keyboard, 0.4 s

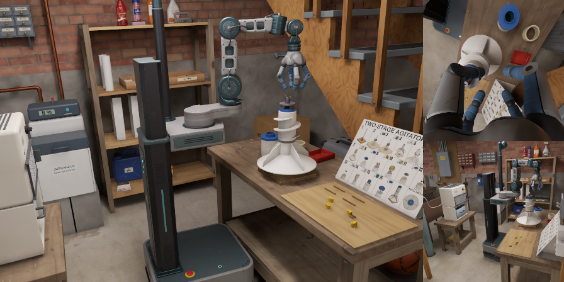R 371 302 1702, 1 100 0, 100 -1 -1, 58, tips 0 -37 157, 40 0 158, 0 40 158, -41 0 158. Base. Camera 712, -1 31 95, 100 5 0

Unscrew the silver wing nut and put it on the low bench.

> a33 r11 s59 e17 x18 thumb 0 4 -1 index -6 0 -2 middle 0 -6 -2 ring 6 0 -2
